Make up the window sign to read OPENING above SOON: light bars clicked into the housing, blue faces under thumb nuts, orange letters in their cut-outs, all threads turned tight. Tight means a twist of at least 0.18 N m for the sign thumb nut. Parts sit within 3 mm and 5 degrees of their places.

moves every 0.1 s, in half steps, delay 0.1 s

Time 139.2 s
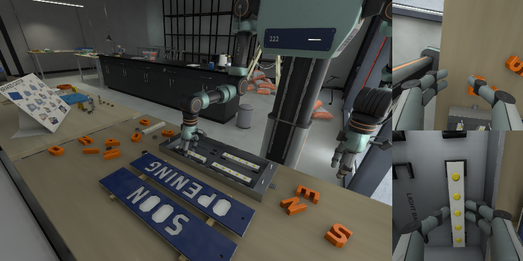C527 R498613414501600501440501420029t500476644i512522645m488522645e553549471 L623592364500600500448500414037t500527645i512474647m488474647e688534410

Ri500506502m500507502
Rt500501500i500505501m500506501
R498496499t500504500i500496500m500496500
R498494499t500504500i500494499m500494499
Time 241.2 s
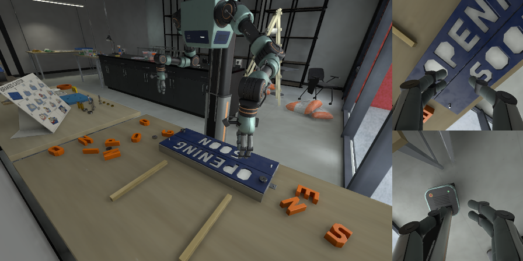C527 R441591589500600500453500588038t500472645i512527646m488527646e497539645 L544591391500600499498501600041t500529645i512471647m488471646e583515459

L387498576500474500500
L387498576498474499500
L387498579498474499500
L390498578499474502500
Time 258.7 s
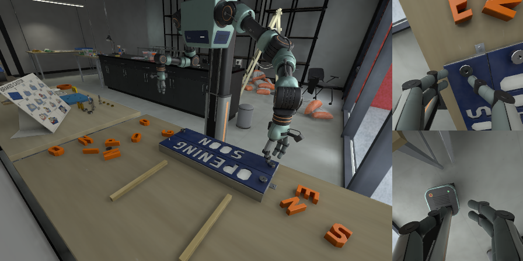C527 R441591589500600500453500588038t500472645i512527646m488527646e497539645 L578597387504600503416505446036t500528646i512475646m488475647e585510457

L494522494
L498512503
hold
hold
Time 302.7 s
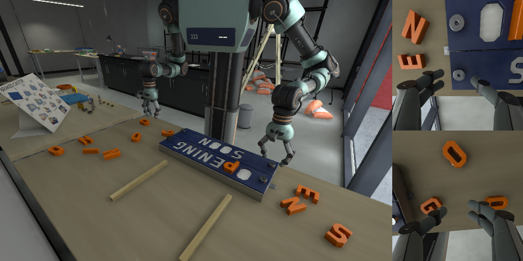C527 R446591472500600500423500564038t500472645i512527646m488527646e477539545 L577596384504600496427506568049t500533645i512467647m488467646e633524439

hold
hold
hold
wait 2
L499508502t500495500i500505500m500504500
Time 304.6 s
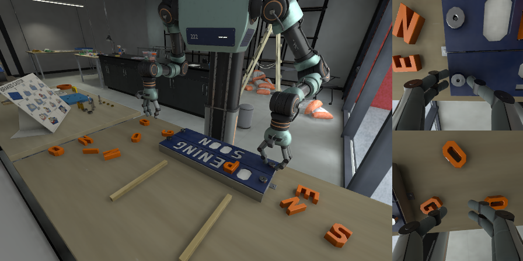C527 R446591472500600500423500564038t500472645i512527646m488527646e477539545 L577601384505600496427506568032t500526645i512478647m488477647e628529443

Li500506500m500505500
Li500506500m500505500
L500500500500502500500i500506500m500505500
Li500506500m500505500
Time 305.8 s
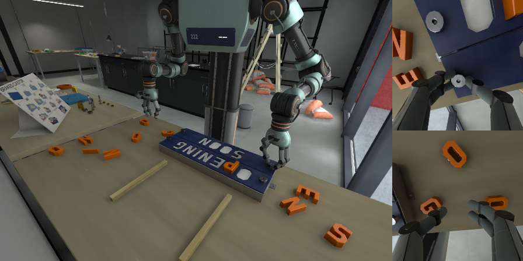C527 R446591472500600500423500564038t500472645i512527646m488527646e477539545 L577602384503600495456506589016t500521644i512488646m488488645e629528443

Li500526487
hold
hold
hold
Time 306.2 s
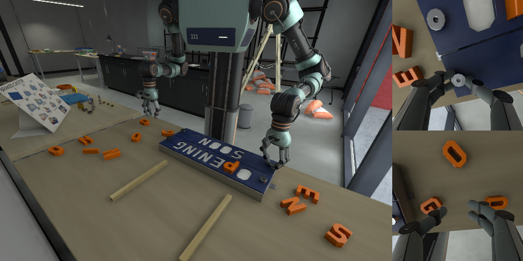C527 R446591472500600500423500564038t500472645i512527646m488527646e477539545 L578602384503600495449506586016t500521644i512487646m488488645e629528443

L496498499499528502500
L496498499499558502500
L497498501500568500500
L497498501500564500500
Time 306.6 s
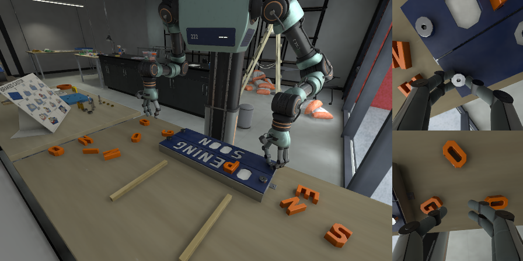C527 R446591472500600500423500564038t500472645i512527646m488527646e477539545 L578602384501600494474506596016t500521644i512487646m488489645e630527443

L497498501500556500500
L497498501500548500500i500527486m500518491
L494498501500528500500
L493498503500512500500i500529485m500514493
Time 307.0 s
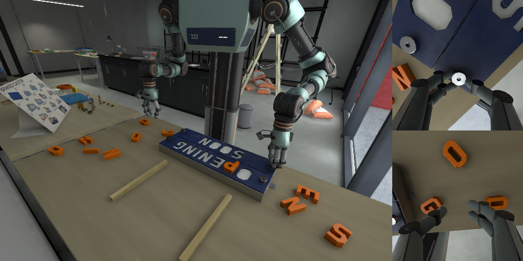C527 R446591472500600500423500564038t500472645i512527646m488527646e477539545 L578602384499600494511506599015t500521644i512486646m488492644e632525442

hold
hold
L493498503500518500500
L493498503500536500500
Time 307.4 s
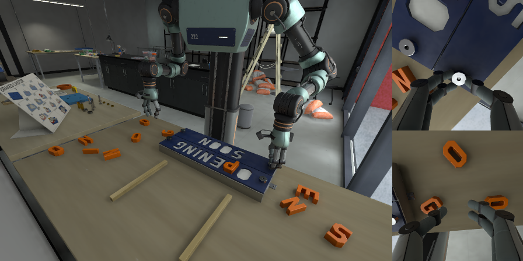C527 R446591472500600500423500564038t500472645i512527646m488527646e477539545 L578602384499600494518506598015t500521643i512485646m488493644e632525442

L493498503500540500500m500512494
L493496503500536500500
L493496503500522500500i500531484m500510495
L491496503501510503500
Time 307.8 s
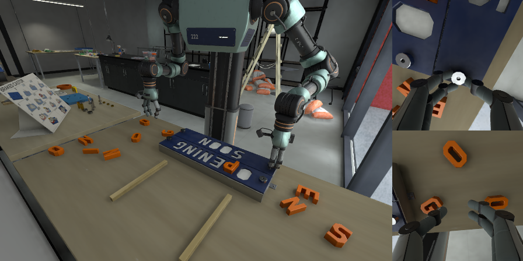C527 R446591472500600500423500564038t500472645i512527646m488527646e477539545 L578602383498600494540506592013t500520643i512485647m488495644e633524441

hold
L491496506500500500500i500532483m500507496
hold
hold
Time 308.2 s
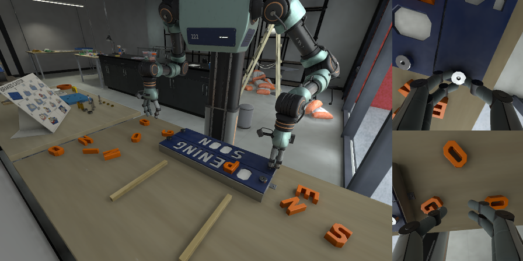C527 R446591472500600500423500564038t500472645i512527646m488527646e477539545 L578602383498600495542506591013t500520643i512485647m488495644e633524441

L493496503t500480491i500525488m500505497
L496496499502498501500t500493498i500509497m500502499
Lt500501500i500499500m500499500
L496492499t500502500i500498500m500498500
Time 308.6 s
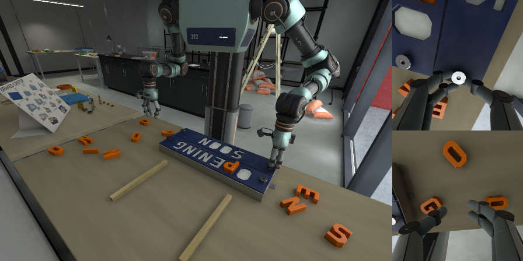C527 R446591472500600500423500564038t500472645i512527646m488527646e477539545 L578602383498600495541505591015t500521644i512484647m488495644e634524441

L497472498501500498500t500502500i500497500m500496500
L499450490501502498500t500503500i500496500m500496500
L516446455501512498500t500513501i500486500m500479502
L533458419503524499500t500522502i500479500m500470503
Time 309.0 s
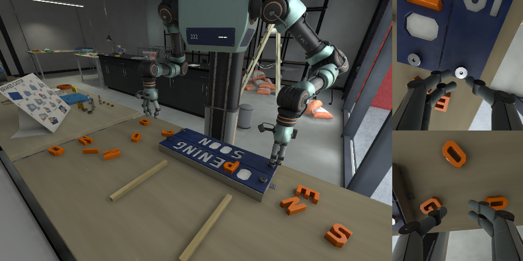C527 R446591473500600500423500564038t500472645i512527646m488527646e477539545 L579594379498600496545504589027t500527644i512478647m488487644e639516431

L541476392503530499500t500527501i500474499m500466502
L541492388502530501500t500518500i500481499
L542496391500530500500t500507500m500486500
L542496391499530497500t500499500
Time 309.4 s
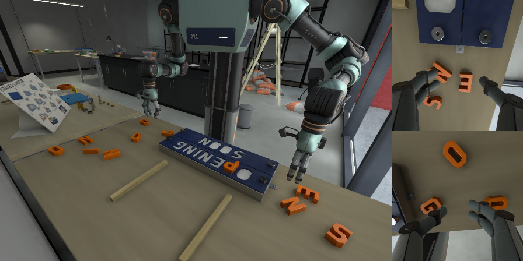C527 R446591472500600500423500564038t500472645i512527646m488527646e477539545 L588591355497600498563503577080t500551645i512453646m488455647e636513418

L542500391499532497500t500498500
L542504391498532499500t500499500
L539518399498530499500
L533534414499526497500
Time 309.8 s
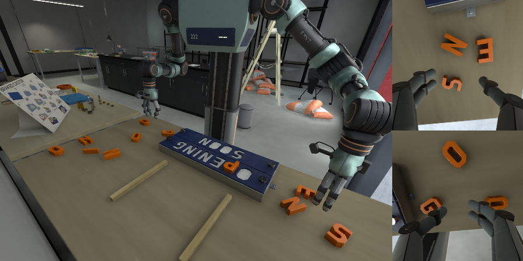C527 R446591472500600500423500564038t500472645i512527646m488527646e477539545 L596592334497600499578503563080t500549645i512452646m488452647e626520410

L522538442499520497500
L511532469499514497500
L505520489497508498500
hold
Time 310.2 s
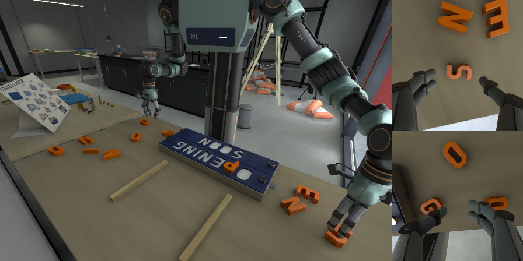C527 R446591472500600500423500564038t500472645i512527646m488527646e478539545 L600600323498600500586502552080t500549645i512452646m488452647e611524400

hold
hold
L501506503
L501514506
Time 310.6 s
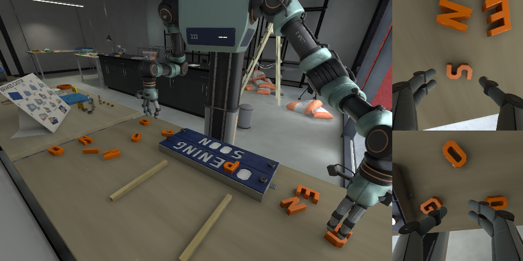C527 R446591472500600500423500564038t500472645i512527646m488527646e477539545 L601601323498600499586502551080t500549645i512452646m488452647e611525400

L502524508501502498500
L503530507
L499534504
L501530503
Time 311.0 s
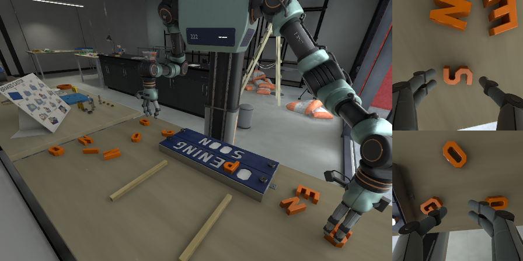C527 R446591472500600500423500564038t500472645i512527646m488527646e477539545 L601607324499600500586501551080t500549645i512452646m488452647e609526400

L499522502
L499514502
L501506503498500499500
hold
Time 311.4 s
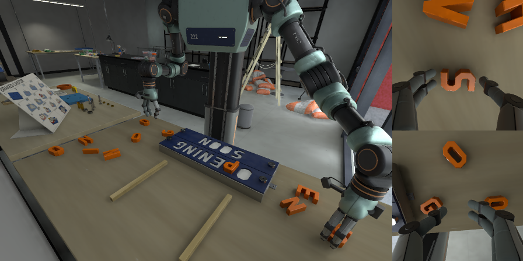C527 R446591472500600500423500564038t500472645i512527646m488527646e477539545 L601612323499600500586501551080t500549645i512452646m488452647e605527399

hold
hold
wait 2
L499496502
hold
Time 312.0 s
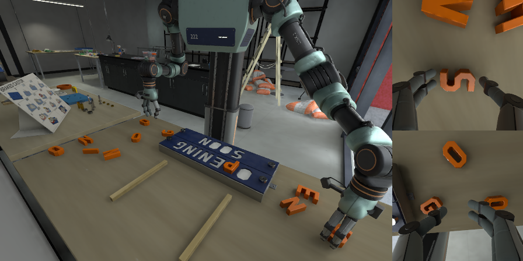C527 R446591472500600500423500564038t500472645i512527646m488527646e477539545 L601611324499600499586501551080t500549645i512452646m488452647e605527399

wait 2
L501496503
hold
Lt500495500i500506500m500504500
hold
Lm500504500
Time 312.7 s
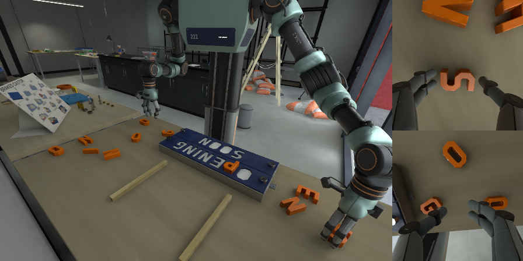C527 R446591472500600500423500564038t500472645i512527646m488527646e477539545 L601611324499600499586501551074t500546646i512456646m488454647e605527399

L499498504t500498500i500505500m500504500
Lt500498500i500505500m500505500
Lt500496500i500505500
Lt500495500i500505500m500505500
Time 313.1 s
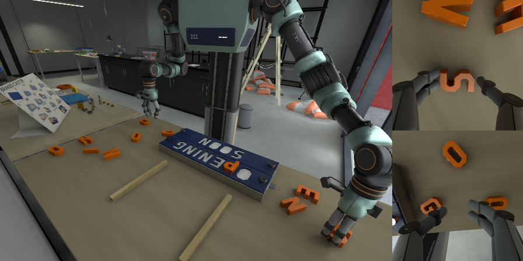C527 R446591472500600500423500564038t500472645i512527646m488527646e477539545 L601611324499600499586501551067t500544645i512460646m488459647e606527400

Lt500495500i500505500m500505500
Lt500501500i500500501m500505500
Lt500499500m500501500
Lt500491499i500506499m500505499
Lt500482497i500513498m500511498
L501494503t500478496i500516497m500515497
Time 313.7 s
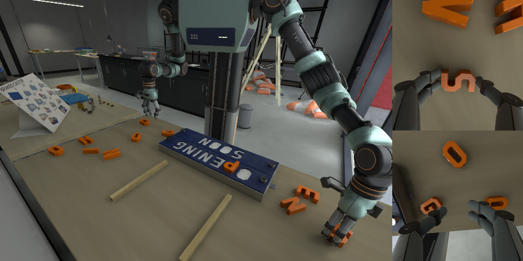C527 R446591472500600500423500564038t500472645i512527646m488527646e477539545 L601611324499600499586501551060t500540645i512463647m488463647e606527399

L499490502m500515497
L499474502t500479496i500517497m500517497
L499450502
L493430514499498502500
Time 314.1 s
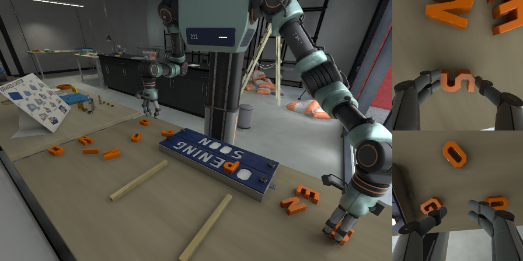C527 R446591472500600500423500564038t500472645i512527646m488527646e477539545 L601606324499600499586501551059t500539645i512463647m488463647e609526401

L480420537499492502500
L465426559500488500500
L446450584502488501500
L432476606502486501500
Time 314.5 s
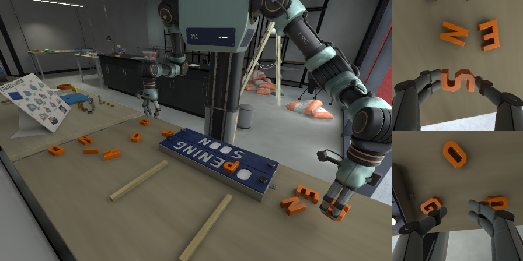C527 R446591472500600500423500564038t500472645i512527646m488527646e477539545 L596592332499600498583502556059t500539645i512463647m488463647e620523407

L428492615502484501500
L426498614502484501500
L426500614502486501500
L428498611502486501500
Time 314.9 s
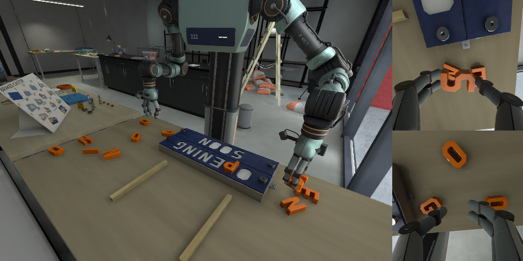C527 R446591472500600500423500564038t500472645i512527646m488527646e477539545 L580591357499600499576501565059t500539645i512463647m488463647e628523419

L429498614500484500500
L431498610500486500500
L430498607502486501500
L436498599502486501500
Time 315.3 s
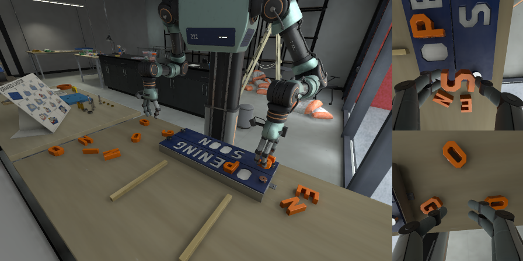C527 R446591472500600500423500564038t500472645i512527646m488527646e477539545 L563591384499600499568502574059t500539645i512463647m488463647e618537442

L443498589500488500500
L448500581500490500500
L455502571500492500500
L467508553
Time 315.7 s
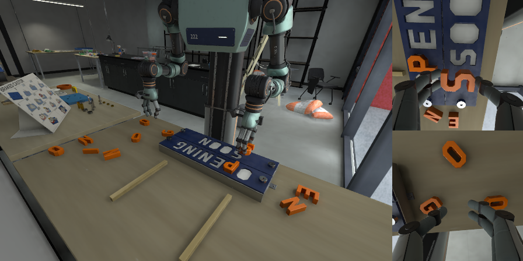C527 R446591472500600500423500564038t500472645i512527646m488527646e478539545 L553591400499600499562502578059t500539645i512463647m488463647e601543462

L480514530500498500500
L492510512
hold
hold
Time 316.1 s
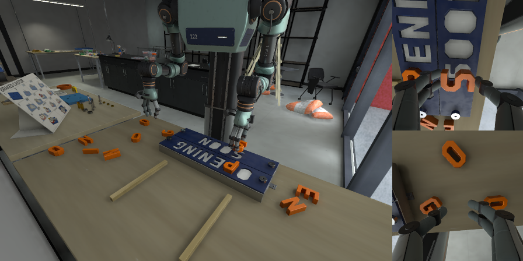C527 R446591473500600500423500564038t500472645i512527646m488527646e477539545 L549593406499600498561502579059t500539645i512463647m488463647e588543475

hold
hold
hold
L500500500
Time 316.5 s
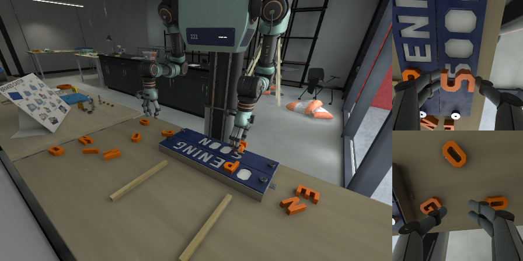C527 R446591472500600500423500564038t500472645i512527646m488527646e477539545 L549593405499600499561502579059t500539645i512463647m488463647e588543475

L501502498
hold
hold
L502502501
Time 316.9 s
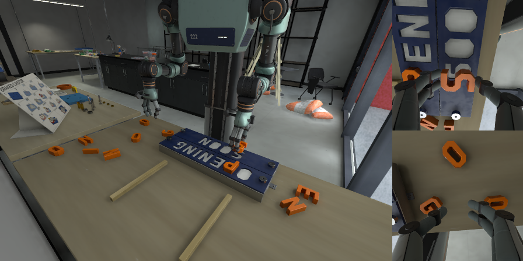C527 R446591472500600500423500564038t500472645i512527646m488527646e477539545 L549594405499600499561502579059t500539645i512463647m488463647e588543475

L499520502501498498500t500471492i500523495m500523495
L496540502502496497500t500469492i500524495m500524495
L496536502501496498500t500469491i500525494
L499522502m500525494
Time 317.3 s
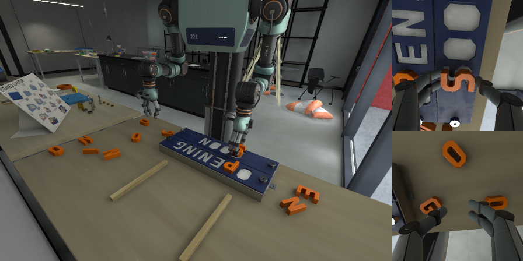C527 R446591472500600500423500564038t500472645i512527646m488527646e477539545 L549600405501600499559500581059t500539645i512463647m488463647e586543475

L501518503
L503516502
L503512502
hold
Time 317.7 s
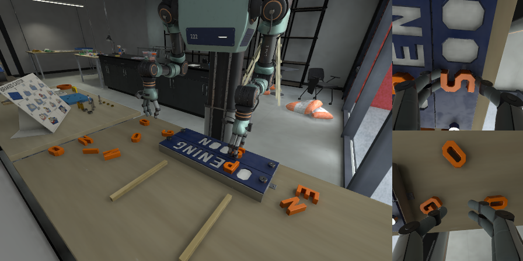C527 R446591473500600500423500564038t500472645i512527646m488527646e477539545 L549602406500600499559501581058t500539645i512464646m488463646e587543475

hold
R481498478502508501500t500504500i500496500m500496500 L502506501t500477495i500519497m500519497
R457498457502516501500m500495500 L502502501503500499500t500492499i500507499m500506499
R429500433502526501500t500504500i500496500 Lt500501500i500499500m500499500
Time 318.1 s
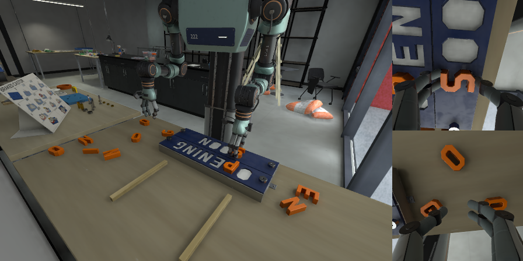C527 R443591470500600500426500567035t500474645i512525646m488526646e476540543 L549602406500600499559501581059t500539645i512463646m488463646e587543475

R409500417503534502500t500503500 L500500500t500502500i500498500m500498500
R401498410503536502500t500510497i500493498m500493498 L502498501t500503500i500497500m500497500
R401498407502538501500t500502500i500498500m500498500 L502492501t500504500i500496500m500496500
R403498408501538503500t500507498i500494499m500494499 L502484501t500508500i500492500m500493500
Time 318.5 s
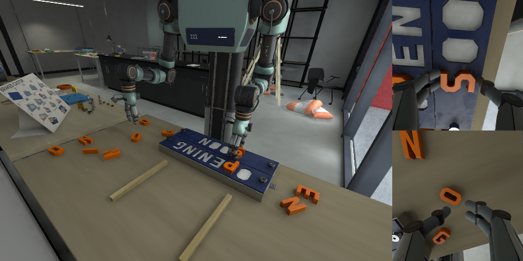C527 R423592452499600502445498583022t500481644i512520646m488520646e459546524 L549602406500600500559500581065t500542645i512460646m488460646e587543475

R403496408502538504500t500496502i500502501m500502501 L502474501t500506500
R403496411503536502500 L502464501t500503500i500496500
R403500411502536501500 L502458501
R417514423501532503500 L502466501
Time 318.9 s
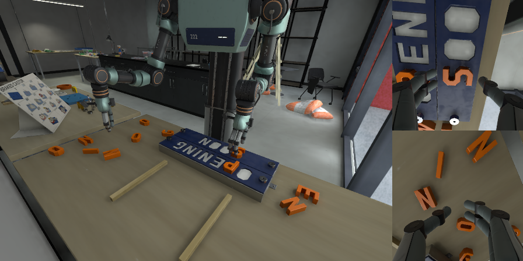C527 R399592430500600506473495596025t500478646i512521646m488521646e442542494 L549594405500600500559500581077t500548645i512454647m488454646e586543475

R426526431501530503500t500499500 L502478501
R447534453501524503500 L502488501
R468534472499516502500
R486526488499510502500 L502498504
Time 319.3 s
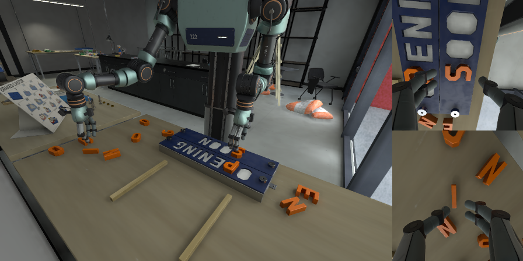C527 R387598419501600507491493599026t500477646i512521646m488521646e435535480 L548591405500600500559500581077t500548645i512454647m488454646e586543475

hold
hold
R503500502
hold
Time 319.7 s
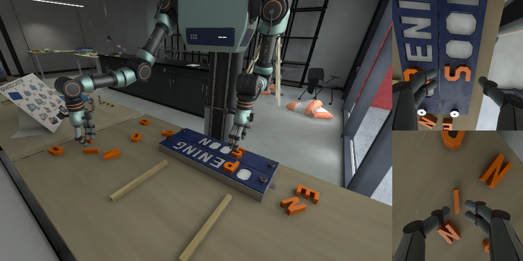C527 R386600418500600506494494600026t500477646i512521646m488521646e434534477 L549591406500600500559500581077t500548645i512454647m488454646e586543475

hold
hold
L503500499
hold
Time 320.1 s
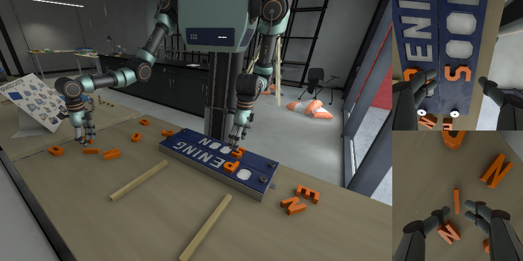C527 R386600418500600506494494600026t500477646i512521646m488521646e434534477 L549591405500600500559500581077t500548645i512454647m488454646e586543475

hold
R502500501
R502510501
R502522501
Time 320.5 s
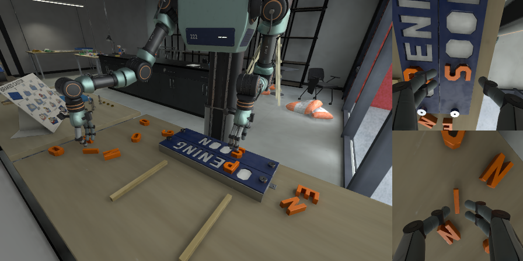C527 R386602418500600506494494600026t500477646i512521646m488521646e435534477 L549591405500600500559500581077t500548645i512454647m488454646e586543475

R502536501
R502544501499500502500
R503536502
R503522502
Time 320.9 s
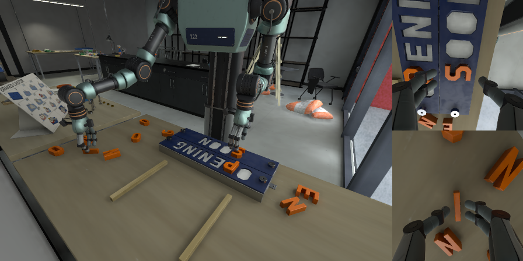C527 R386609418500600506494494600027t500477646i512521646m488521646e435533475 L549591405500600500559500581077t500548645i512454647m488454646e586543475

R501508503
hold
hold
hold
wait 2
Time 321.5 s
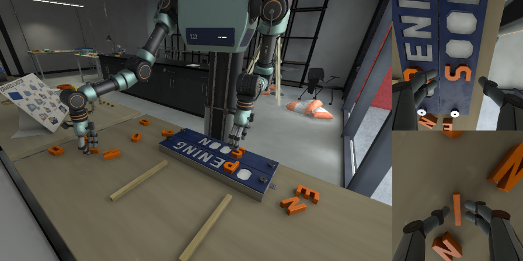C527 R386611418499600506494494600027t500477646i512521646m488521646e435533475 L549591405500600500559500581077t500548645i512454647m488454646e586543475

R502496501
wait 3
Rt500505500i500496500m500495500
hold
R502498501500498500500t500505500i500496500m500495500
Rt500505500i500496500m500495500
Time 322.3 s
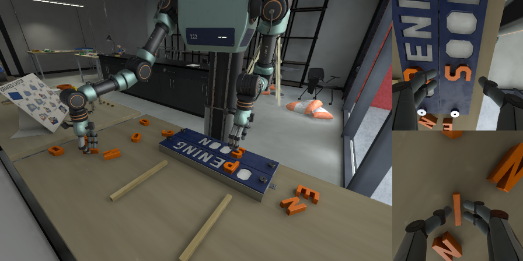C527 R386611418499600506493494600019t500481646i512518646m488517647e435533475 L549591405500600500559500581077t500548645i512454647m488454646e586543475

R502498501t500505500i500496500m500495500
Rt500505500i500496500m500495500
Rt500505500i500495500m500495500
Rt500501500i500495500m500499500
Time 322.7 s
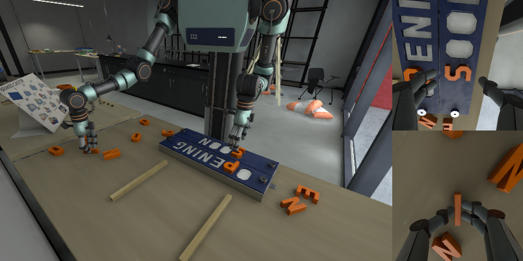C527 R386611418499600506493494600009t500486646i512514647m488513647e435533475 L549591405500600500559500581077t500548645i512454647m488454646e586543475

Rt500504498i500498499m500497499
Rt500512494i500493496m500491496
R502500501t500519491i500488495m500486494
R502496501t500519490i500486494m500485493
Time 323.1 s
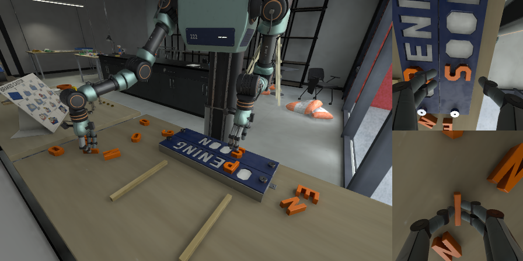C527 R386611418500600506493494600007t500488645i512513646m488512647e435533475 L549591405500600500559500581077t500548645i512454647m488454646e586543475

R503476502t500518491
R502452504
R501426503
R502414501
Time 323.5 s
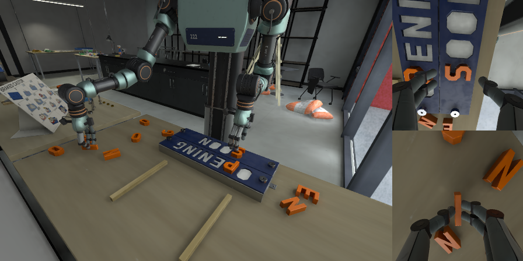C527 R386605418499600506493494600006t500489645i512513646m488512646e435534476 L549591405500600500559500581077t500548645i512454647m488454646e586543475

R503428499
R502454501
R501478503 L502498501
R502490501
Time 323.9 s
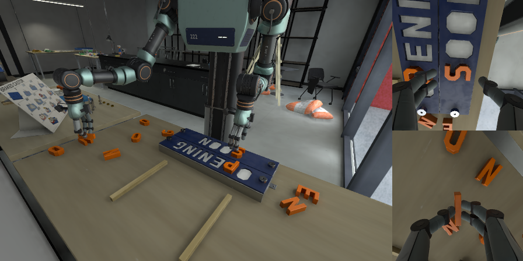C527 R386592418499600506493494600006t500489645i512513646m488512646e434534479 L549591405500600500559500581077t500548645i512454647m488454646e586543475

hold
hold
hold
B497505500
B492514500
